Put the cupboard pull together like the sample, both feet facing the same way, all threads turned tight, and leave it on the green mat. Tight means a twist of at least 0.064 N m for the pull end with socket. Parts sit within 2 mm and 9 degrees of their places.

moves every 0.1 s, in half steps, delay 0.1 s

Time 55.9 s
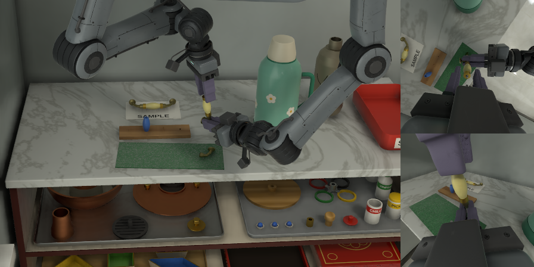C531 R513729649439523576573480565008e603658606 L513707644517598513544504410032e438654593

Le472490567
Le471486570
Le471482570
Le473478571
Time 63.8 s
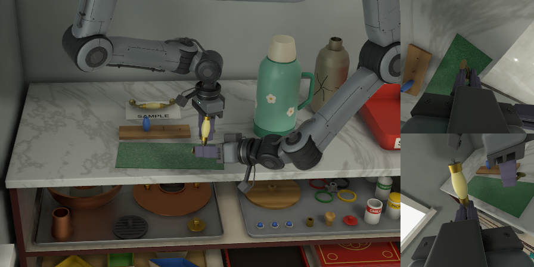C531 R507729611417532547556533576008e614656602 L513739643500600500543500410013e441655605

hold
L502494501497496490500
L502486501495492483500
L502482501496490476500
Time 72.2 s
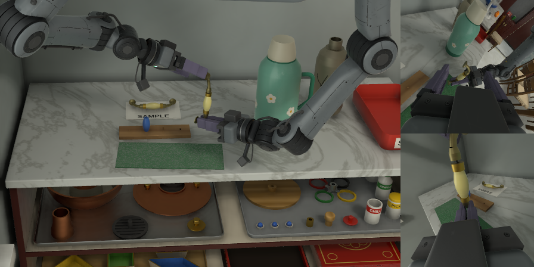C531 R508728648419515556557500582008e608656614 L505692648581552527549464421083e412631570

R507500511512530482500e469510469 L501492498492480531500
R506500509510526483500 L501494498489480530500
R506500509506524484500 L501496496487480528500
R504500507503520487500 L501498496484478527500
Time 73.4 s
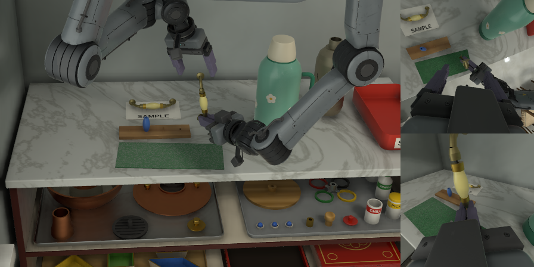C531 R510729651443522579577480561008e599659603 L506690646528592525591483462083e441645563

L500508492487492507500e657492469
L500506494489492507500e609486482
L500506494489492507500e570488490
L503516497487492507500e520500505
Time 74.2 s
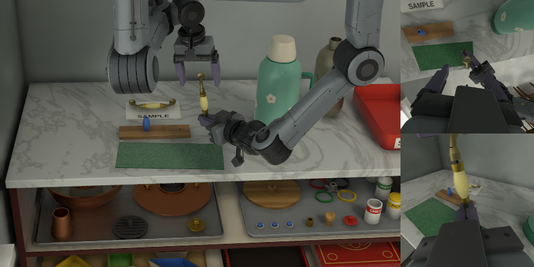C531 R511729651443522579577480561008e599659603 L508699644517598512596486476083e471648561

L501514502487432491500
L501502498482408488500
L503500497482400488500
L500500500485400490500
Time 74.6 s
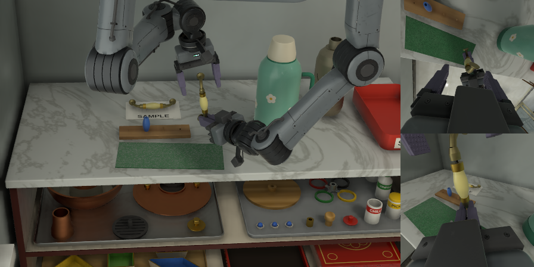C531 R510729651443522579577480561008e598659603 L508702644517598511593480530083e460649563

L499498502484400488500
L498498501482402488500
L502500499482402488500
L500500500484400488500e476498504
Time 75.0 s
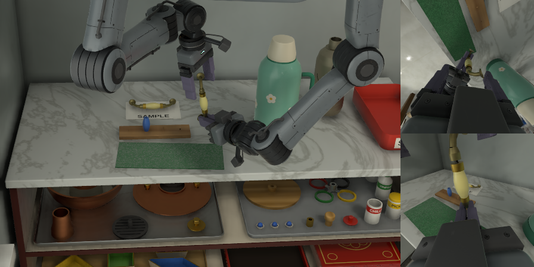C531 R510729651443522579577480561008e598659603 L508702644517598511544482588083e453648562

L498500501484400488500
L500500500482400488500
L502500499482402488500
L501500502482402488500e468502521
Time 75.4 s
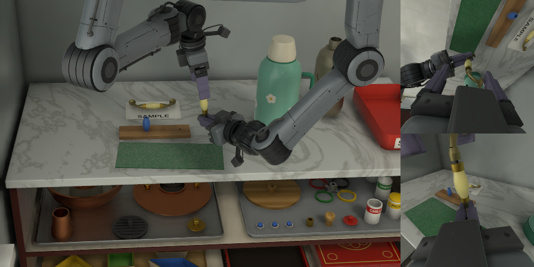C531 R510729651443522579577480561008e598659603 L508702644518598512468495595083e449647563

L499500502482400488462
L498500499480392489500e468512544
L498500499483398490500e473516555
L496500501488428493500
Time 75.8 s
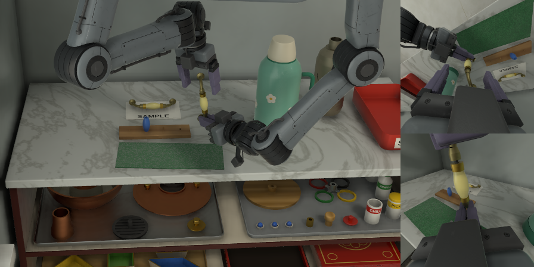C531 R510729651443522579577480561008e598659603 L508701644518598512412511546083e444649568

L498502501493468498500e493508522
hold
L498500501500500500460
L500500500500500500460
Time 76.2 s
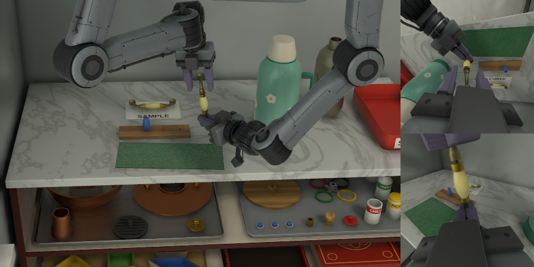C531 R510729651443522579577480561008e598659603 L508702645517598512404514523038e442650573

L500500500500500500469
hold
hold
hold
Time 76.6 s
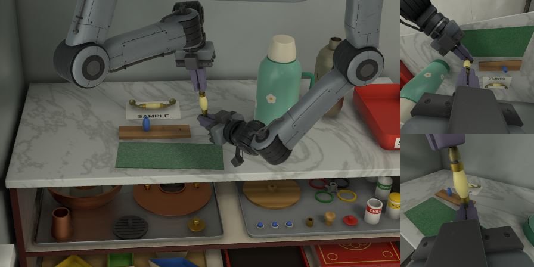C531 R510729651443522579577480561008e598659603 L508702645517598512404514523007e443650573

L500500500508546506500e497500505
L500500500517590510500
L500500500520606511500
L502500499518606514500
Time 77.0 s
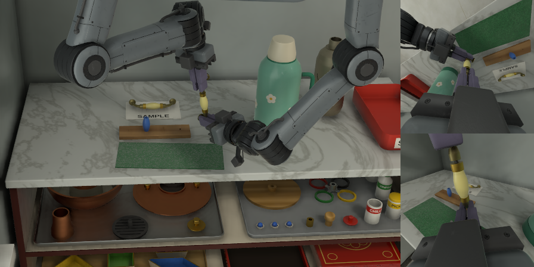C531 R511729651443521579577480561008e598659603 L508702645517598512423506563007e443650571

L500498500520606513500
L501498502520606511500
L503500497518606512500
L501500498518608512500
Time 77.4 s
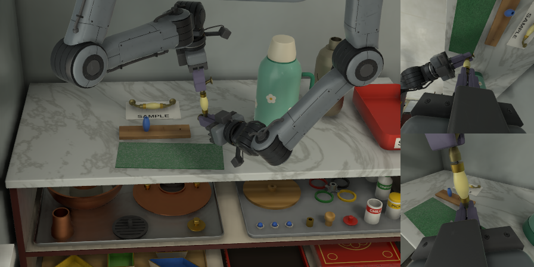C531 R510729651443521579577480561008e598659603 L508702645517598512493489599007e442648569

L500500500518608512500
L501500498518606512500
R501500502498500501500 L501500498518606512500
L501500498518606512500
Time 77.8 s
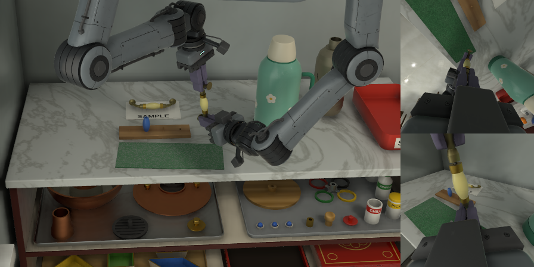C531 R510729651443521579577479561008e598659603 L508702645517598512569479569007e445647565

L499500498518606512500
L499500498518606512500
L499500498518606514500
L499500498518606514500e531508498
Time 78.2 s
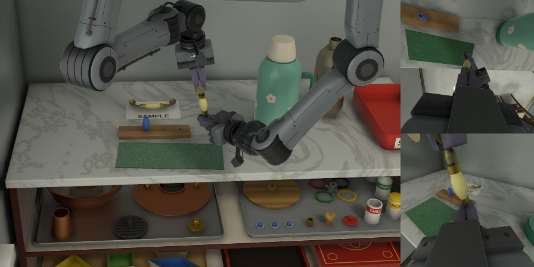C531 R510729651443521579576479561008e598659603 L508702645518598512598483494007e449647563

R501500504 L500500500516606514500
L502500499516606514500
L500500500518608514500
L498500499518606512500
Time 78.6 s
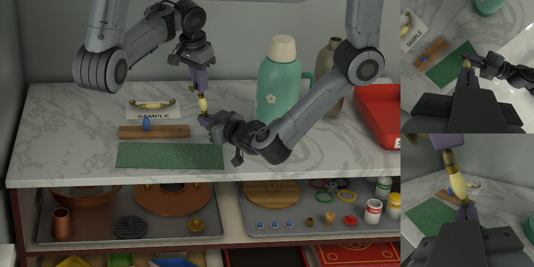C531 R510729651443522579577480561008e599659603 L508702645517598512563498422007e454649563

L498500499518606514500
L502500499518606514500
L499498502518606514500
L500498500518606514500e534504503
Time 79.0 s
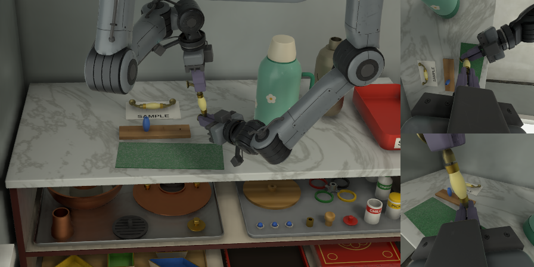C531 R510729652443522579577480561008e599659604 L508702645517598512485515402007e460650565

L500500500518606512500e516500500
L500500500518606512500e506498498
L500498500518606512500e505502497
L500498500520606511500e506500498
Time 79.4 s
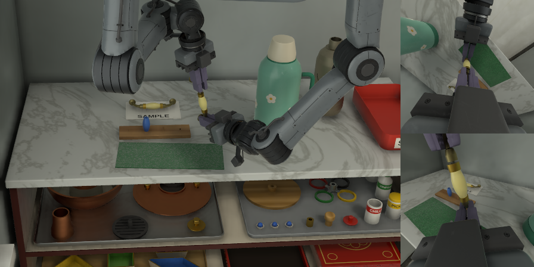C531 R510729651443522579577480561008e599659603 L508702645517598512418521447007e463651566

L502500499520608511500e502500499
L500500500518608514500e501500498
L502498499518606512500e503502497
L502498499517600510540e506500498
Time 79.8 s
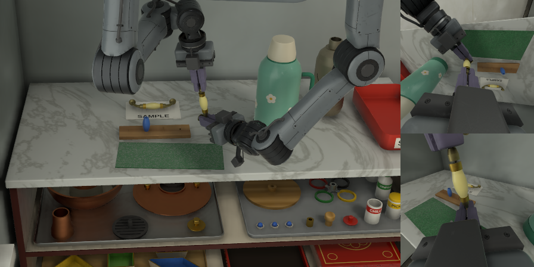C531 R511729651443521579577481561008e599659603 L508702645517598512404513527007e463651566

L502500499510562508540
L502500499502520501540
L501500498500502500540
L499500498500500500540
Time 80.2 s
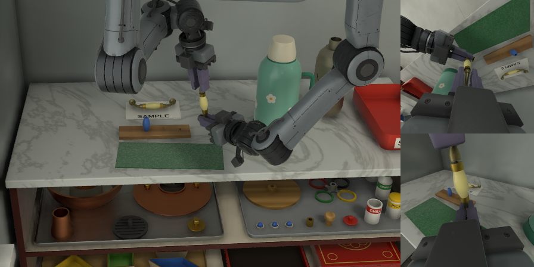C531 R510729651443521579577480561008e598659603 L508702645517598512421507560025e464651566

L496500501500500500540
L500500500500500500536
hold
hold
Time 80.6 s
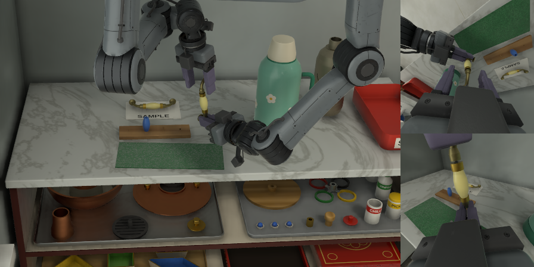C531 R510729651443522579577480561008e598659603 L508701645517598512421506561065e464651566

hold
L500500500498492499500
L500500500492454494500
L502500499485414490500
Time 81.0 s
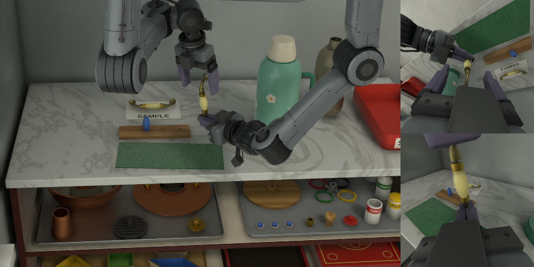C531 R510729651443522579577480561008e598659603 L508701645517598511417508554082e465651565

L498500501482398488500
L502500499482394488500
L500500500482394488500
L498500501482394486500
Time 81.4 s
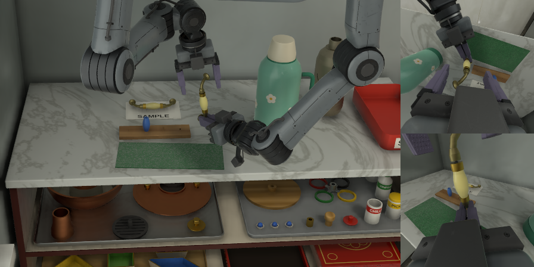C531 R510729651443522579577480561008e598659603 L508702645517598512404519479082e458650564

L500500500482394486500
L502500499480394489500
L498500501480394489500
L498500501482394488500
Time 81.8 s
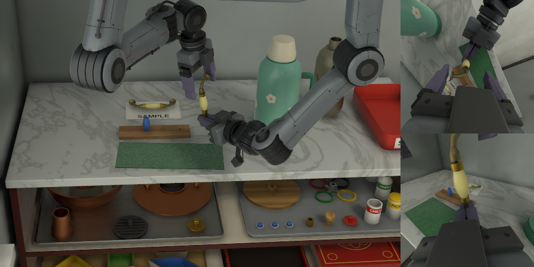C531 R510729651443521579577480561008e598659603 L508702645517598511453518413082e453648563

L500498500482394488500
L500498500482394488500
L502500499482394488500
L500500500482394488500
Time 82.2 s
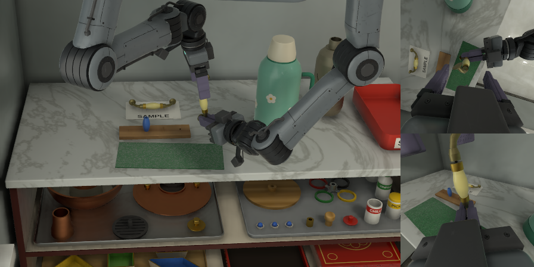C531 R510729651443522579577480561008e598659603 L508701644517598512533505406082e448647563

L499500502482394486500
L500500500482394486500
L501500498480394487500
L499500502480394489500
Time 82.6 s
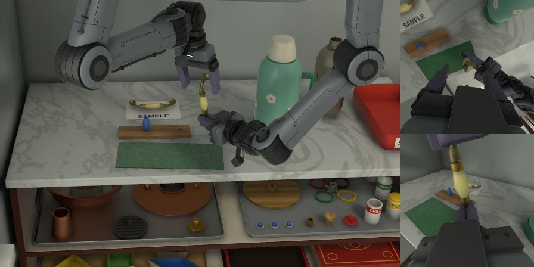C531 R510729651443522579577480561008e598659603 L508701644517598512591488461082e445647565

L501500502480394489500
L500500500482396488500
L499500498482396488500
L500500500482394488500
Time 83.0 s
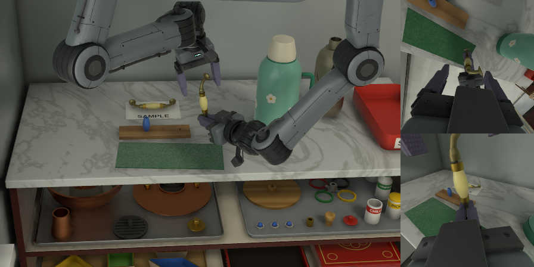C531 R510729651443522579577480561008e598659603 L508701644517598512589479541082e443649569

L501500502482394486500
L500500500480394487500
L501500498480394489500
L499500502480394489500
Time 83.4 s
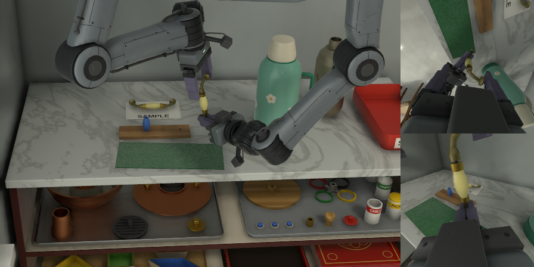C531 R511729651443522579577480561008e598659603 L508701644518598511528484595082e444650573

L497500503482394488500
L501502498482394488462
L498502501480394489500e498504517
L500500500482402488500e500500500
